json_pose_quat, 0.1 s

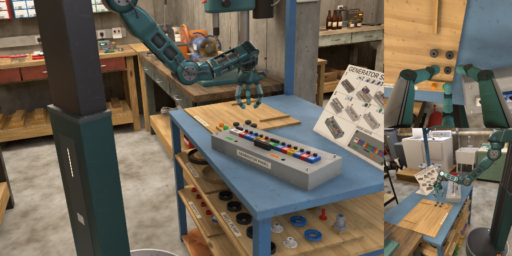R 578 -118 121, 3 -1 -100, -72 -69 -1, 39, tips 0 -28 152, 24 14 153, -24 14 153. Base. Camera -603 -1105 576, 62 71 -34, 74 -67 -6
{"arm": {"position": [0.578, -0.118, 0.121], "rotation": [0.001, -0.920, 0.391, -0.016], "gripper": 0.039, "thumb": [0.000, -0.028, 0.152], "index": [0.024, 0.014, 0.153], "middle": [-0.024, 0.014, 0.153]}, "base": [0.000, 0.000, 0.000]}

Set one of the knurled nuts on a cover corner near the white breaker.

{"arm": {"position": [0.610, -0.083, 0.095], "rotation": [0.003, -0.917, 0.399, -0.002], "gripper": 0.040, "thumb": [0.000, -0.028, 0.153], "middle": [-0.025, 0.014, 0.153]}}
